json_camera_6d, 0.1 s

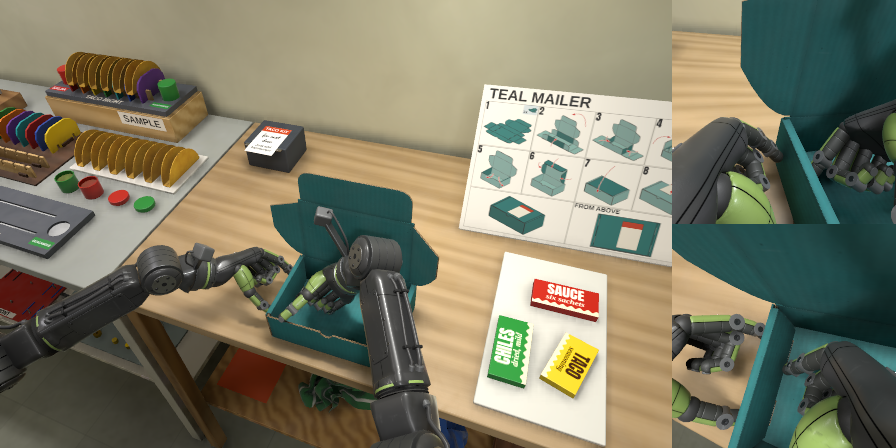R -74 149 856, -75 62 24, 22 -12 97, 69, tips 15 -12 123, 21 101 126, 6 44 74, -10 41 66, -22 39 59. L -103 124 888, 72 64 27, -36 68 -64, 50, tips 12 -2 124, 13 -90 125, 6 -44 73, -9 -41 64, -21 -39 58. Base. Camera 1580, -7 -72 -69
{"right": {"position": [-0.074, 0.149, 0.856], "rotation": [-0.626, -0.778, 0.048, 0.217, -0.116, 0.969], "gripper": 0.069, "thumb": [0.015, -0.012, 0.123], "index": [0.021, 0.101, 0.126], "middle": [0.006, 0.044, 0.074], "ring": [-0.010, 0.041, 0.066], "little": [-0.022, 0.039, 0.059]}, "left": {"position": [-0.103, 0.124, 0.888], "rotation": [0.592, -0.367, -0.718, -0.360, 0.676, -0.642], "gripper": 0.050, "thumb": [0.012, -0.002, 0.124], "index": [0.013, -0.090, 0.125], "middle": [0.006, -0.044, 0.073], "ring": [-0.009, -0.041, 0.064], "little": [-0.021, -0.039, 0.058]}, "base": [0.000, 0.000, 0.000]}

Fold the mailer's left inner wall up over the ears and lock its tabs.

{"right": {"position": [-0.078, 0.156, 0.860], "rotation": [-0.631, -0.774, 0.057, 0.199, -0.090, 0.976], "gripper": 0.076, "thumb": [0.015, -0.012, 0.123], "index": [0.016, 0.119, 0.117], "middle": [0.006, 0.044, 0.074], "ring": [-0.010, 0.041, 0.065], "little": [-0.021, 0.040, 0.059]}, "left": {"position": [-0.098, 0.127, 0.887], "rotation": [0.588, -0.369, -0.720, -0.367, 0.672, -0.644], "gripper": 0.051, "thumb": [0.015, -0.002, 0.125], "index": [0.015, -0.091, 0.125], "middle": [0.006, -0.044, 0.074], "ring": [-0.010, -0.041, 0.064], "little": [-0.021, -0.039, 0.059]}, "base": [0.000, 0.000, 0.000]}
